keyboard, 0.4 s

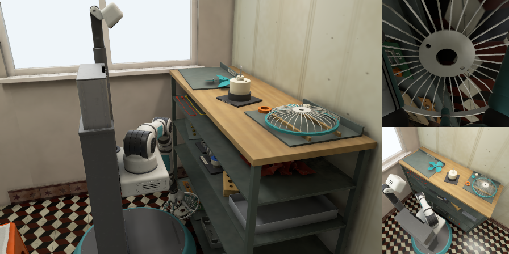R -61 1283 1642, 31 94 11, -62 12 77, 158, tips 0 -114 131, 104 -34 135, 69 92 132, -66 91 134, -104 -34 136. Base. Camera 1359, 0 40 92, 100 0 0

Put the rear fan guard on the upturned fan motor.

> d8 f7 w1 i3 e1 l5
